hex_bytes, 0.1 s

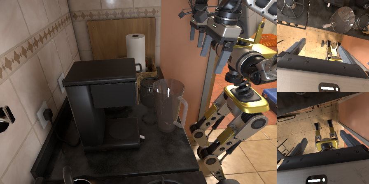R 288 305 953, 0 100 0, -7 0 100, 110. L 221 240 547, -14 99 5, -6 -6 100, 110. Camera 610, -2 54 84, 100 4 0

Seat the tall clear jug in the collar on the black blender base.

80080080080080080000078D71A8187B186A82B000
